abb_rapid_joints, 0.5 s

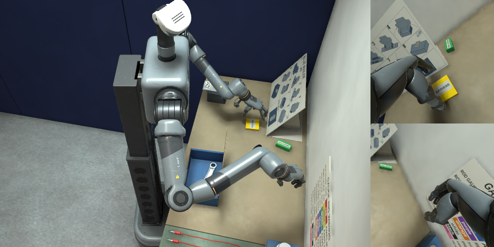R joints 2 57 -12 120 49 -62 11, 530 -299 1104, 0 0 -100, 93 38 0, 32, tips 17 23 123, 26 71 125, 6 71 125, -15 71 121. L joints 3 52 -51 100 -1 -36 64, 470 241 883, 1 0 -100, -99 12 -1, 94, tips 17 8 123, 29 -102 125, 6 -102 125, -13 -40 67. Torso joints 878. Base. Camera 177 -1084 2406, -4 64 -77, 100 3 -2
T_ROB_R: MoveAbsJ [1.7,56.9,-12.4,120.1,49.2,-61.9,11.4], vmax, fine, tool0;
T_ROB_R: g_MoveTo 31.6;
T_ROB_R: Set_thumb [17.3,22.6,123.4];
T_ROB_R: Set_index [25.7,70.6,124.8];
T_ROB_R: Set_middle [5.6,70.6,124.7];
T_ROB_R: Set_ring [-14.8,71.2,120.8];
T_ROB_L: MoveAbsJ [2.6,52.4,-51.5,99.7,-1.5,-36.3,64.0], vmax, fine, tool0;
T_ROB_L: g_MoveTo 94.0;
T_ROB_L: Set_thumb [16.8,8.3,123.0];
T_ROB_L: Set_index [28.6,-102.0,124.9];
T_ROB_L: Set_middle [5.6,-102.4,124.9];
T_ROB_L: Set_ring [-13.1,-40.4,66.8];
Set_torso [878.3];
Set_base [0.0,0.0,0.0];

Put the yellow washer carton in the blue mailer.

T_ROB_R: MoveAbsJ [1.6,56.9,-12.3,120.2,49.2,-61.9,11.4], vmax, fine, tool0;
T_ROB_R: g_MoveTo 31.9;
T_ROB_R: Set_thumb [17.1,22.4,123.6];
T_ROB_R: Set_index [25.8,71.3,124.8];
T_ROB_R: Set_middle [5.6,71.3,124.7];
T_ROB_R: Set_ring [-15.2,71.1,120.8];
T_ROB_L: MoveAbsJ [2.3,47.9,-51.5,92.9,-4.7,-32.7,64.1], vmax, fine, tool0;
T_ROB_L: g_MoveTo 93.8;
T_ROB_L: Set_thumb [17.0,8.0,123.7];
T_ROB_L: Set_index [28.5,-102.0,125.0];
T_ROB_L: Set_middle [5.6,-101.9,124.8];
T_ROB_L: Set_ring [-13.3,-40.3,66.1];
